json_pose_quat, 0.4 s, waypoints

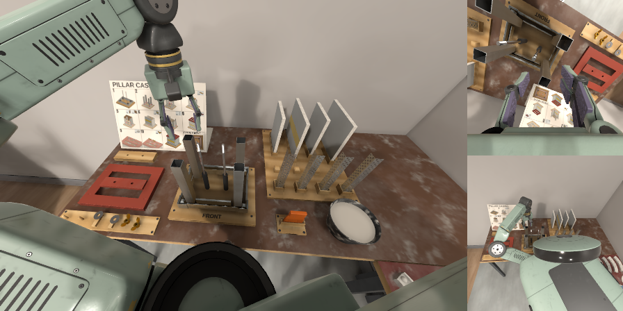R 594 0 276, 0 0 -100, -4 100 0, 58. Base. Head -17 47. Camera 232 -24 528, 65 -20 -73, -30 -95 0
{"arm": {"position": [0.594, 0.000, 0.276], "rotation": [0.002, 0.022, -1.000, 0.001], "gripper": 0.058}, "base": [0.000, 0.000, 0.000], "head": [-0.302, 0.819]}

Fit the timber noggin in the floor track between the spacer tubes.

{"arm": {"position": [0.683, 0.094, 0.227], "rotation": [0.000, 0.235, -0.972, 0.000], "gripper": 0.062}}
